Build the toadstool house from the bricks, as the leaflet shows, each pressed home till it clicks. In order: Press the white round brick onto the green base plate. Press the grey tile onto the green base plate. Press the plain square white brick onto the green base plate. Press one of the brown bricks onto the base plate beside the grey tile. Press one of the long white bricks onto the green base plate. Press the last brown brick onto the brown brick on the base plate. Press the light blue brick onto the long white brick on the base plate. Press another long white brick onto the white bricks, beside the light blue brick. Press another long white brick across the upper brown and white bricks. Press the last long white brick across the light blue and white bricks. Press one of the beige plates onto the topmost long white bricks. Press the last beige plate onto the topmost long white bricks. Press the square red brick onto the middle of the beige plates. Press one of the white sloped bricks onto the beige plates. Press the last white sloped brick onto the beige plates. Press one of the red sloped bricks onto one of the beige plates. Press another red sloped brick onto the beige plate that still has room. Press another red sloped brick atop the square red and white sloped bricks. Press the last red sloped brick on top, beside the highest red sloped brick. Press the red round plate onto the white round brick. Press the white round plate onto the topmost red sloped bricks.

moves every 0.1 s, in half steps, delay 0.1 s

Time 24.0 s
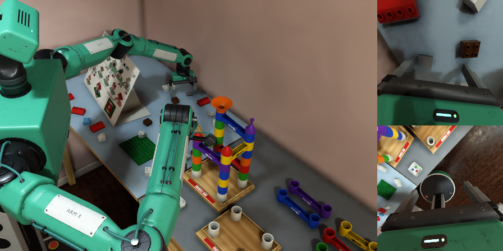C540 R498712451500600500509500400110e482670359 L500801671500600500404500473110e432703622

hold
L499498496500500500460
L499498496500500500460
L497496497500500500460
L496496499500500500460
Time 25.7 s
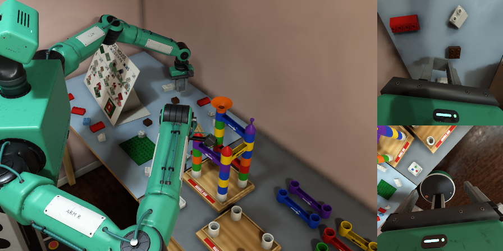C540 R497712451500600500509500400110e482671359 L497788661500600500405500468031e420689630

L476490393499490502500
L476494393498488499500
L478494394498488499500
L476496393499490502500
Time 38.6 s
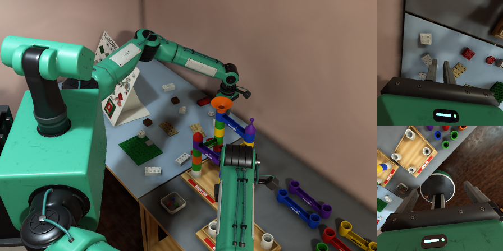C540 R533712414500600500509500400110e518671322 L548778601500600500432500426016e463685590

L530508496500490500540
L544532495500488500540
L548556496502490500540
L538556496502490500540
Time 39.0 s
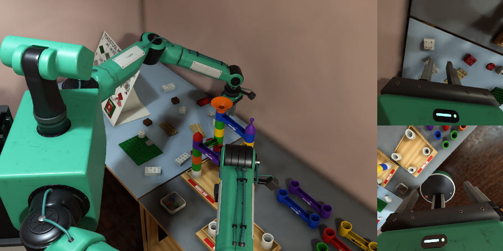C540 R533712414500600500509500400110e518671322 L554781600500600500437499423041e470688587

L520544496500490500526
L505522497500494498500
hold
hold
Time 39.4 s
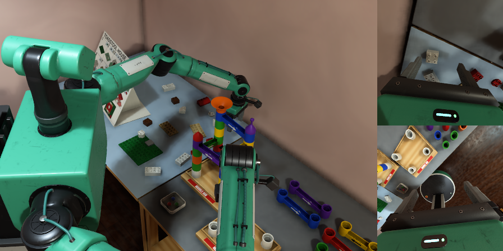C540 R533713414500600500509500400110e518671322 L560791600500600499442499419085e478695581

hold
L498510498
L495524497
L495534497
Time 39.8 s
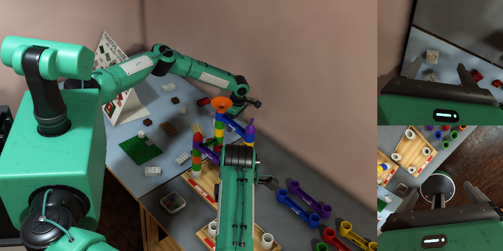C540 R533712414500600500509500400110e518671322 L560792600500600500442500419085e478696581

L497534497e520520481
L499524496
L500510498
hold
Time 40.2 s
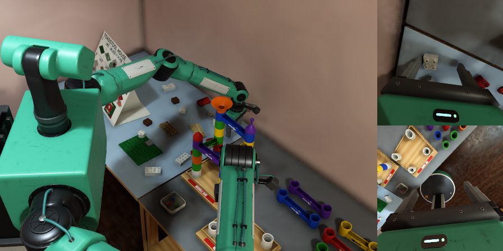C540 R533712414500600500509500400110e518670322 L560800600500600500442500419085e480699578

hold
L498496498502500500460
L498496498502500500460
L498496498500500500460
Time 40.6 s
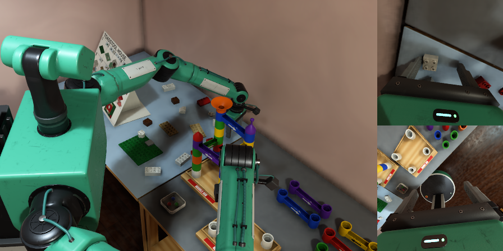C540 R533712414500600500509500400110e518670322 L559800600500600500442500419085e480700578

L498496498500500500460
L497496497500500500475
hold
hold
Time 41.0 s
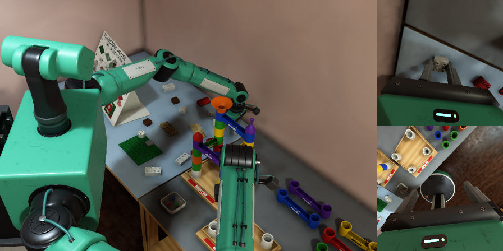C540 R533712414500600500509500400110e518670322 L559800600500600500442500419031e480700578

hold
L500492498
L498464498
L493434497
L476428491500502500500
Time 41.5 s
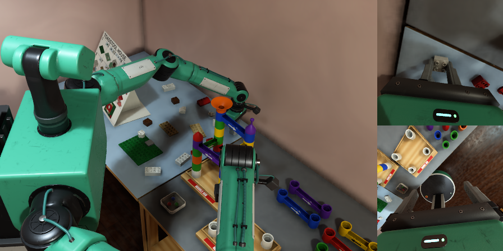C540 R533713414500600500509500400110e518670322 L559798600500600500442500419030e479698579

L453442483500506500500
L427460475500508500500e434462543
L407476467500506500500e421466544
L398488463498506500500
